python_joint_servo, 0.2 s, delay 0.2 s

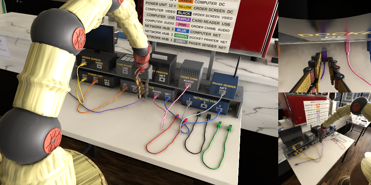R joints -24 37 26 72 0 35 1, 700 296 47, 16 7 -98, 40 -92 0, 16. Torso joints 171. Base. Camera -83 -434 682, 62 60 -51, 71 -70 3
arm.servo_j([-0.416, 0.642, 0.457, 1.251, -0.004, 0.606, 0.011])
arm.gripper.move(0.016)
torso.move(0.171)
base.move(0.000, 0.000, 0.000)

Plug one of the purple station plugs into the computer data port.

arm.servo_j([-0.417, 0.655, 0.452, 1.235, -0.004, 0.607, 0.012])
arm.gripper.move(0.000)
